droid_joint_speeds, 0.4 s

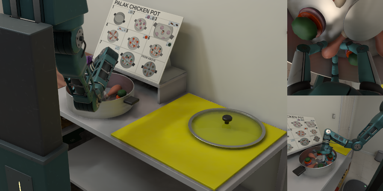R joints -17 22 92 46 -107 127, 421 194 33, -24 2 -97, 2 -100 -2, 42, tips 0 -33 152, 20 12 149, -27 16 152. Torso joints 701. Base. Camera -947 -932 978, 76 47 -46, 53 -85 1

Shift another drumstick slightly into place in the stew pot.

[-0.02, -0.02, 0.01, -0.01, 0.02, 0.00, 0.82, 0.000, -0.020, 0.006, 0.005, 0.005, 0.003, -0.020, 0.015, 0.008, 0.000, 0.000, 0.000, 0.000]
